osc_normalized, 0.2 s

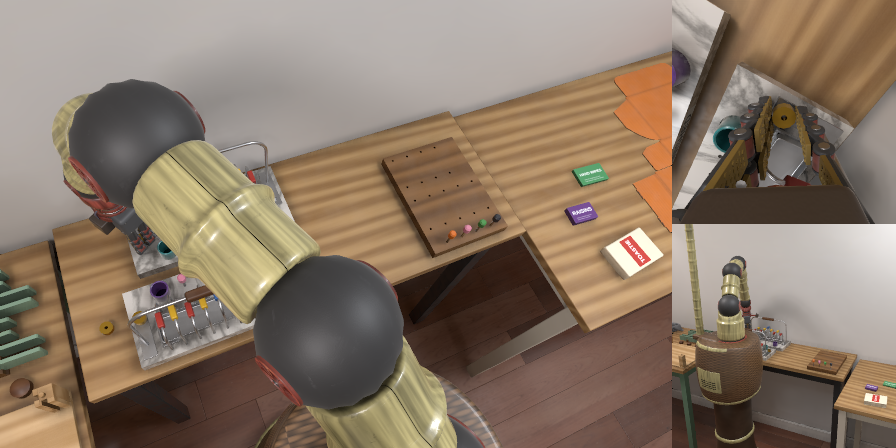R 603 314 29, 6 -1 -100, 78 63 4, 26. Base. Camera 85 142 1005, 40 -22 -89, -30 -95 10

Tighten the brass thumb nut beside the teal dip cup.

[0.002, -0.001, 0.000, 0.007, 0.002, -0.140, 0.74, 0.000, 0.000, 0.000]
